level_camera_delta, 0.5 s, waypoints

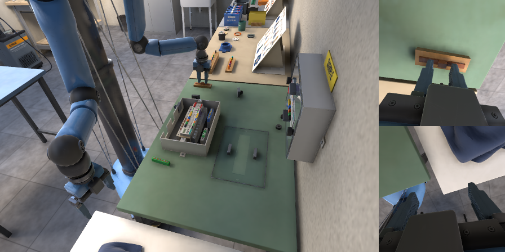R -327 606 366, 0 100 0, -45 0 -89, 94. L 19 701 1167, -1 100 0, -95 -1 31, 32. Base. Camera 738, -6 67 74, 100 8 0

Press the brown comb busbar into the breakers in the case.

R500500500 L500505500500500500473 B500500500
